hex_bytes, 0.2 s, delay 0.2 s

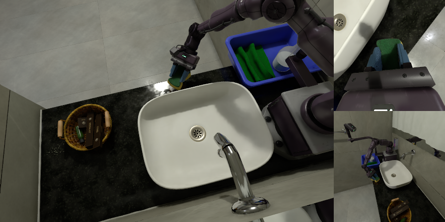R 22 614 387, -39 68 -62, -85 0 53, 39. Camera 1497, -4 93 36, 100 4 0

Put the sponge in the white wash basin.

9ED7437DC79A7FB85B9BF
